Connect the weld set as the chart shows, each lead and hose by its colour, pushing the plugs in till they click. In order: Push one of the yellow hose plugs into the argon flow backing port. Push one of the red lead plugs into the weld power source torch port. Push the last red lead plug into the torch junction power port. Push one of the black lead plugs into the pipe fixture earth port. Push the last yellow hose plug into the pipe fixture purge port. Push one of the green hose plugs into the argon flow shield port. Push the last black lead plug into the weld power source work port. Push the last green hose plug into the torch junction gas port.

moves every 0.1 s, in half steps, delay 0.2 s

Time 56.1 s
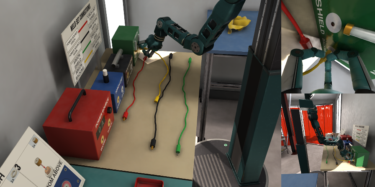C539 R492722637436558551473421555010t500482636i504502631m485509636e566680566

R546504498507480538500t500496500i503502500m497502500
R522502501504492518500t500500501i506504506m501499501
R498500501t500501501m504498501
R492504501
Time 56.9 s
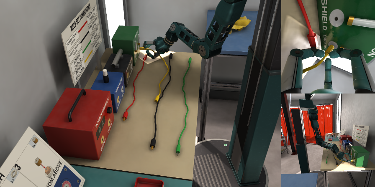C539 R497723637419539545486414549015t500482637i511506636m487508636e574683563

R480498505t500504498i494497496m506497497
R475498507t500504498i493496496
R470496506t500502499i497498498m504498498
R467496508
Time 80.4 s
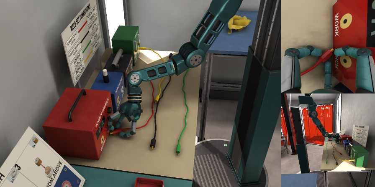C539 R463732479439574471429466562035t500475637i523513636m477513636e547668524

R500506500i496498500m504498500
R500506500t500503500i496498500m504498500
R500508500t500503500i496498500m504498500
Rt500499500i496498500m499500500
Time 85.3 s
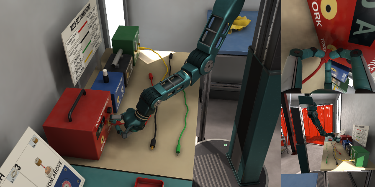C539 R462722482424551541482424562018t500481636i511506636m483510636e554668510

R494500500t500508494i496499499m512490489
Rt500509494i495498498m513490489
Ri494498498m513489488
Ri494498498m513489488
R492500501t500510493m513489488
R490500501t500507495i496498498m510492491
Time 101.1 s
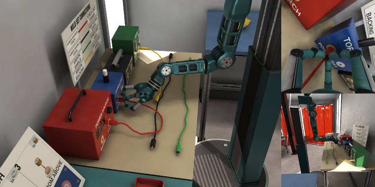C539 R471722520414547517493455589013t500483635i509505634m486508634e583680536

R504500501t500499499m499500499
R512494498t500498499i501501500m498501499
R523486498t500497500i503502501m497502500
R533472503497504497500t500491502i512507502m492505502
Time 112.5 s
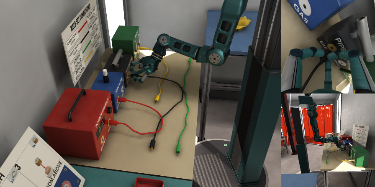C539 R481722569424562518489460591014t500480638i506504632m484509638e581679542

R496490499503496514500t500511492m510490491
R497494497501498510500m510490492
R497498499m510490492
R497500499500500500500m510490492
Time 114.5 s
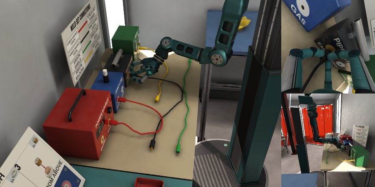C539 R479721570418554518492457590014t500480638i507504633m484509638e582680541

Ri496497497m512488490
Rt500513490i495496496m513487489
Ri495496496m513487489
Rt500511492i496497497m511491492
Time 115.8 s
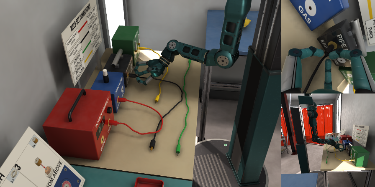C539 R485722568413547518494456589017t500480637i511506635m484509637e588680538

R491500503t500504498i496497498m505497497
R490498501t500501500i501500500m501500500
R486498503t500501501
R480498503
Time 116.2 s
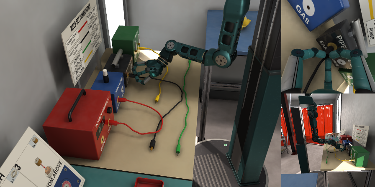C539 R483722569413547517494455589010t500485635i510506635m489507634e586680539

R474498505i502501501m498501503
R469498507t500501501
R465498508t500501500i499499499m500500502
R470498506t500503499i496498498m502499500
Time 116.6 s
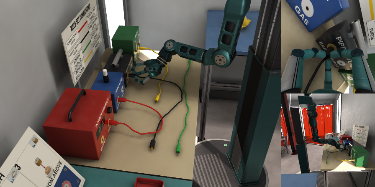C539 R481722569414547517494456589014t500484636i513507636m487507634e585680540

hold
Ri497498498
hold
R475500509m502499502
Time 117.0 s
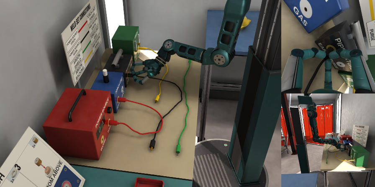C539 R480722569414548517493456590011t500484635i509505634m487507632e584680540

R486500507
R498500505t500502500m502499501
R501500504t500501499m501500500
R505500502t500500499i501500500m499500499
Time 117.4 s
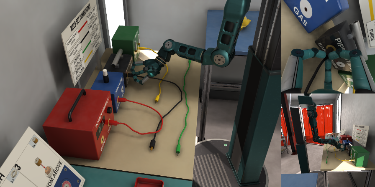C539 R480722569413547517494456589010t500484635i509505634m488507633e584680540

R513494500t500498499i502501500m498501499
R520488497t500497500i503502501m497502500
R523480494492502494500t500492501i510506502m492505502
R523472492482502485500i511506502m492505503
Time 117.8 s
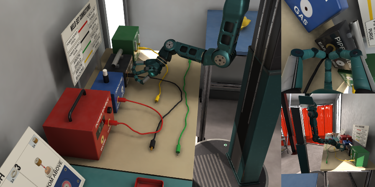C539 R483721569413547517494455589013t500483634i510506634m487507632e587680538

R523466488474504480500t500494501m494504503
R529466481466506476500t500497501i505503501
R536470470458508472500
R539474461456506471500m499501501
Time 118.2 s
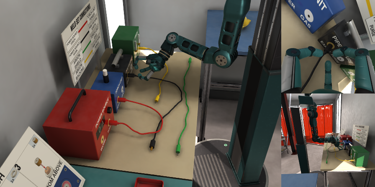C539 R489715566421560510492473596032t500475636i521512636m479512635e587680539

R538484452455504469500
R537494449454502467500
R534502447456502467500
R533510448456500467500
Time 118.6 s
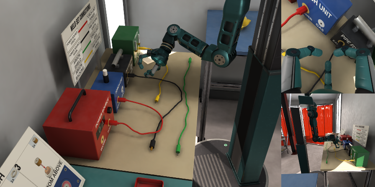C539 R496711557434575494493502600034t500474636i522512636m479512636e586680540

R531518449458500464500
R529524451458500464500
R524530455459502463500
R522536460461504463500
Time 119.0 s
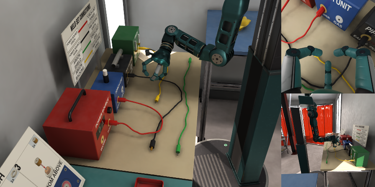C539 R504714546454583469499534594034t500474636i522513636m478512636e583680541

R516538469466504465500
R512538479470504470500
R506536487477504476500
R500530494483504483500
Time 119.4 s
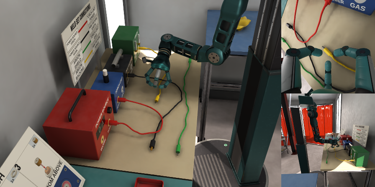C539 R509722537476580446515558580034t500474636i522513636m478512636e579679544

R499518498492504488500
hold
R502500499500500500500
hold
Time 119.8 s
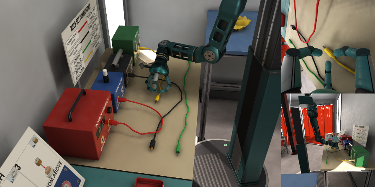C539 R509727536482578440522563574034t500474636i522513636m478512636e576678546

hold
R503508490
R506516481
R505522479
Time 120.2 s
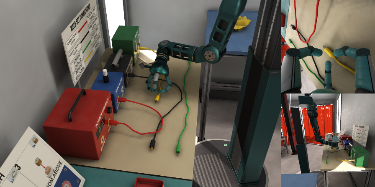C539 R509727535482578440522563574034t500474636i522513636m478512636e576679546

R501522485
R499520490
R499516496t500503500i499499500m502499500
R498510501t500506500i496498500m504498500
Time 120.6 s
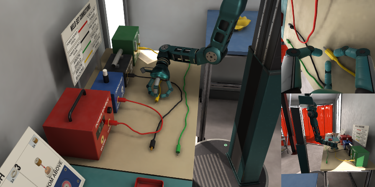C539 R510731531482578440522563574034t500474636i522513636m478512636e577679545

R500506500
R500506500t500504500i496498500m504498500
R499508498t500503500i496498500m504498500
R497508499t500503500i496498500
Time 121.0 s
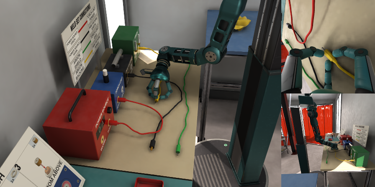C539 R510733532482578440522563575025t500480636i519511636m482510636e577679545

R499510498500498500500t500503500i496498501m503498501
R499510498t500504500i499499501m501500501
Rt500504500i501500500m499501501
Rt500504500
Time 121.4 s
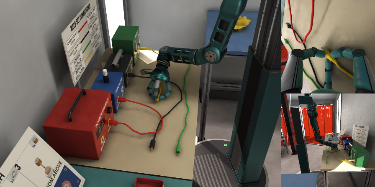C539 R510733532482578440521563575018t500484636i515509637m485509636e576678546

Rt500504500
Rt500501499i497499499m502499499
Rt500502498i495497498m504497498
hold
Ri495497497
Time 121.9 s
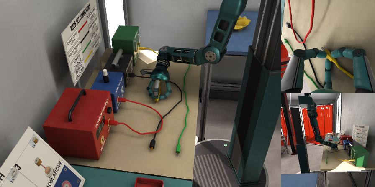C539 R510733532482578440521563575016t500487635i515509636m485509636e576678546

Rt500502499i494497497m506497497
Ri493496496
Rt500502499m507496496
Ri492495495m508496495
Rt500502499m508495495
R499504498t500503499i491495494
R499498498t500503498i490494493m510495493
R499490498i489494493m511494493
R499480498t500502499i489494492
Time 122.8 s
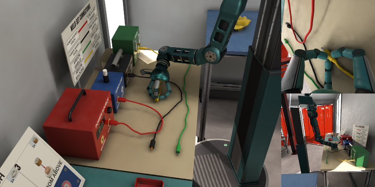C539 R510733532483578440521562575014t500490633i515509636m485509636e576679545

R501468504499506503500
R503460509499512503500t500500501i488494492m511494492
R500460523499520503500i488494492
R494460536499530504500i488494492
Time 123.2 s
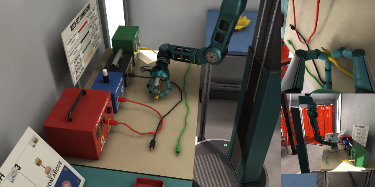C539 R510727533479578440524563574013t500492632i515509636m485509636e579679544

R490466550498540505500i488494492m512494492
R489470559496546506500i488494492m512494492
R489478563496550506500t500499501i488494492m512495492
R489482563496550506500i488494491m512495491
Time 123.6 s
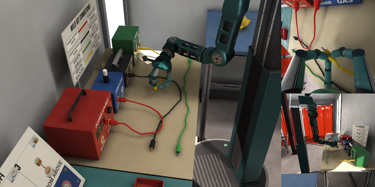C539 R508720541464576446538565566013t500492633i515509637m485509636e584680541

R485484567496550506500i488495491m512495491
R482486568496552508500i488495491m512495491
R480488571497552510500i488495491m512495491
R479492571499550509500i488495491m512495491
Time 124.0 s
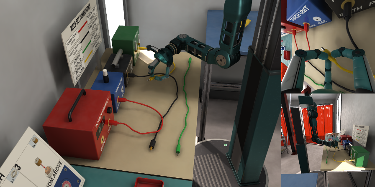C539 R504716557441572462557570543013t500491633i515509637m485509636e590680536

R480500571496550508500i488495491m512495491
R480508569496550506500i487495491m512495491
R479518567495552504500t500499501i487495491m512496491
R476524564495550504500i487495490m512496491
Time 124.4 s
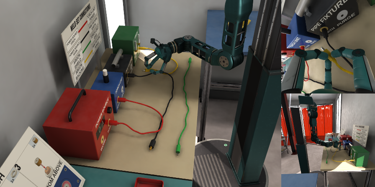C539 R500715571429568481564574522013t500491633i515509637m485509636e592680534

R472524559497546503500i487495491m512496491
R467520550499540503500t500500501i487496491m512496491
R463518534500530500500i487496491m512496491
R464516519502522499500i487496491m513496491
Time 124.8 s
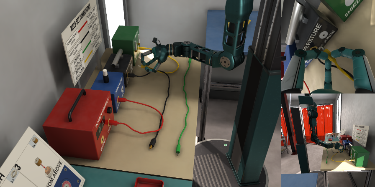C539 R494719585425566505565576496013t500491633i515509636m485509636e592680533

R475508509502514499500i487496491m513496491
Ri487496491m513496491
Ri487496491m513496491
Ri487496491m513496491
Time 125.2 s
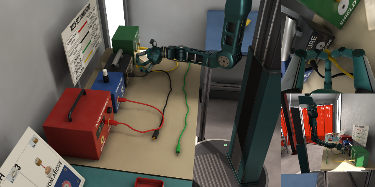C539 R488722589426566515565575487013t500491634i515509636m485509636e590680536

Ri487496491m513496491
R497498499498498494500t500499501i487496491m513496491
R494496500497496486500i487496491m513496491
R492492501498496482500i487496491m513496491
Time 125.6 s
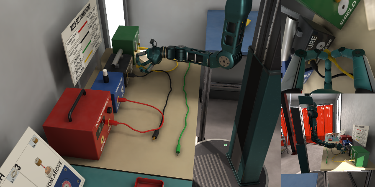C539 R488722588427567515566574487013t500490634i515509636m485509636e590680536

R492492503496496482500i487496491m513496491
Ri487496491m513496491
R499498503499500496500i487496491m513496491
Ri487496491m513496491
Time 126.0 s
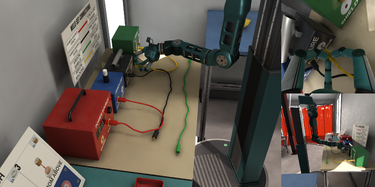C539 R487721589434575511574567488014t500490634i515509636m485509636e588680538

Ri487496491m513496491
Ri487496491m513496491
Ri487496491m513496491
R500502500501502502500i487496491m513496491
R498502501i487496491m513496491
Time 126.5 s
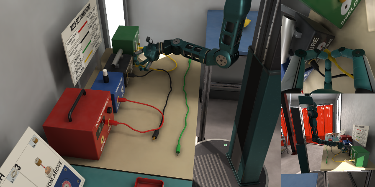C539 R487721589435575511574566487014t500490634i515509636m485509636e588680538

R498502501501500504500i487496491m513496491
R496504499i487496491m513496491
R493508498i487496491m513496491
R490506497i486496491m513496491
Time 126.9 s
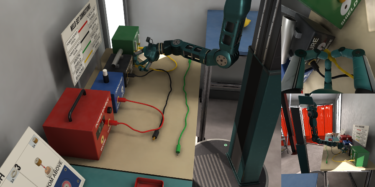C539 R487721589433574512573568487014t500490635i515509636m485509636e588680538

R490504497501500502500i486496491m513496491
R489500500502500506500t500499501i486496491m513496491
R489496504501500510500i486496490m513496490
R489494504i486496491m513496491
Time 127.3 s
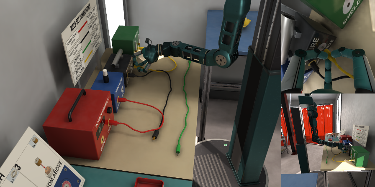C539 R485722588432573513572569488014t500490634i515509636m485509636e587680538

Rt500504496i489494492m510494493
R492498503501500502500i489494493m510494494
R498502501500500500500t500503497
hold
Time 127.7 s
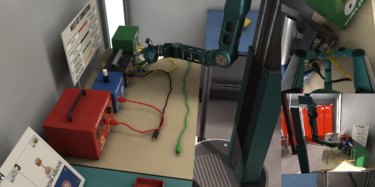C539 R484722589430570513569572488013t500491633i516509636m485509636e587680539

hold
hold
hold
hold
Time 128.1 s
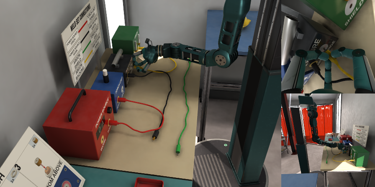C539 R484722589430570513569571488012t500493632i515509636m485509636e587680539

R498498501
R496498501
hold
R496498501
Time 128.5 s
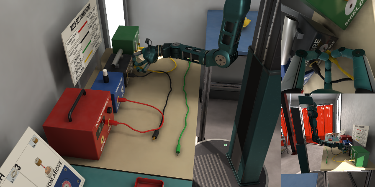C539 R484722589430570513569571488012t500493632i515509636m485509636e587680539

hold
hold
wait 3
R504498501
R512498498
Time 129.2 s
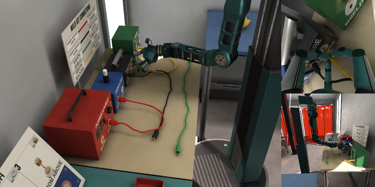C539 R484722589430570513569571488012t500493632i515509636m485509636e587680539

R510498499499500496500
R503494503497498491500m510494493
R499492504497498486500
R499494504497498486500
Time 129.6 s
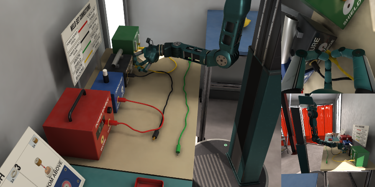C539 R486721589432572512571569487012t500493632i515509637m485509636e588680538

hold
hold
hold
hold
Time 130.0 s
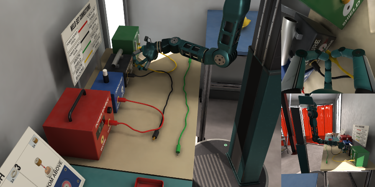C539 R486720589436576510575565487012t500493632i516509637m485509636e586680539

hold
hold
hold
hold
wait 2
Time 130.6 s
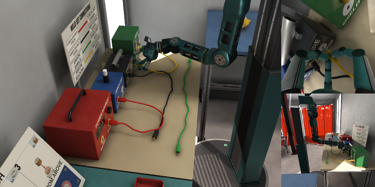C539 R486720589436576510575565487012t500493632i516509637m485509636e587680539

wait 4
R498500501499500496500
R499502503500500494500
R496502501499498492500
R496504501497498492500
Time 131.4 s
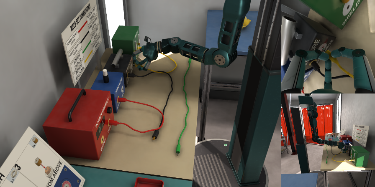C539 R486720589437577510576563487012t500493632i516509637m485509636e586680540

R496504499
R494508496
R492506496501500502500
R491502499502500506500
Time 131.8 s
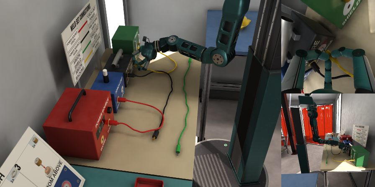C539 R485722589441580509579560487012t500493632i516509637m485509636e584680541

R491498499502500518500
R490492501504500528500
R491492505504500522500
hold
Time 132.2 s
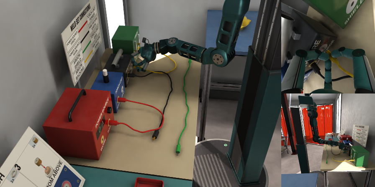C539 R484722588436576509575565488012t500493632i516509637m485509636e585680540

hold
hold
hold
hold
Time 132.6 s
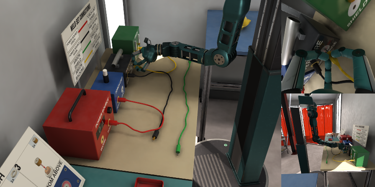C539 R483721589429570510569571489012t500493632i516509637m485509636e586680540

hold
R506498500
R514498497500500500500
R512498498498500494500
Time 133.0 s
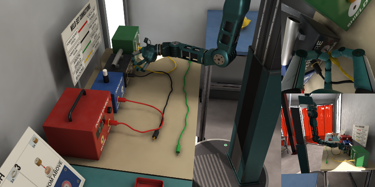C539 R483721589429570510569572489012t500493632i516509637m485508636e586680540

R504496501498498488500
R498492505498498484500
R498494505497498484500
hold
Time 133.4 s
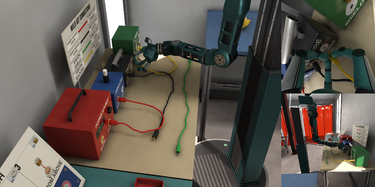C539 R485721589432573509572569488012t500493632i516509637m485508636e586680539

R501500502499500496500
hold
hold
hold
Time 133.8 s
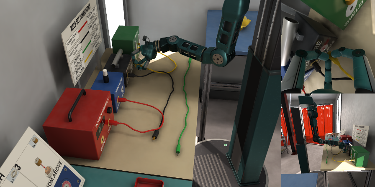C539 R484720589437578508577563488012t500493632i516509637m485508636e585680541

hold
hold
hold
hold
hold
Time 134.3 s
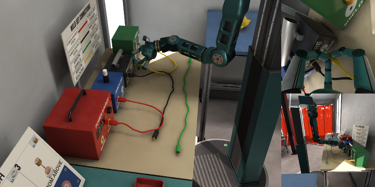C539 R485720589438578508577563488012t500493632i516509637m485508636e585680541

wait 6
R498500501499498498500
R497502499
R496502499499498498500
R496504499499498496500
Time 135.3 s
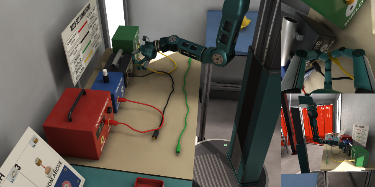C539 R484720589438578507577562488012t500493632i516509637m485508636e584680541

R494504500
R492506496
R490506497501500502500
R490504497502500506500t500499501
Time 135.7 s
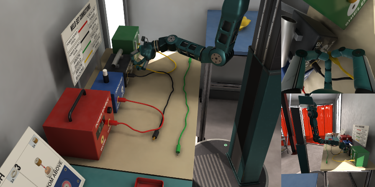C539 R483721589439579506578561488012t500493632i516509637m485508636e583680542

R489500500502500516500
R488498502503500527500
R489496506503500520500
hold
